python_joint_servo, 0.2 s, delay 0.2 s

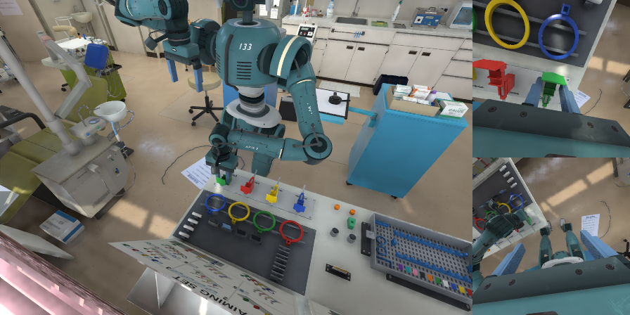R joints 118 17 -86 101 -61 96 -94, 352 -4 1228, 0 0 -100, 0 -100 0, 110. L joints 48 42 -68 114 59 -94 79, 380 159 896, 0 0 -100, 26 -97 0, 33. Torso joints 473. Base. Camera 780 549 1533, -57 -46 -69, -63 78 0
right.servo_j([2.066, 0.294, -1.502, 1.754, -1.063, 1.681, -1.635])
right.gripper.move(0.110)
left.servo_j([0.837, 0.732, -1.184, 1.984, 1.037, -1.649, 1.386])
left.gripper.move(0.033)
torso.move(0.473)
base.move(0.000, 0.000, 0.000)

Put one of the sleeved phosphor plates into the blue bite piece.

left.servo_j([0.859, 0.735, -1.167, 2.006, 1.068, -1.681, 1.388])
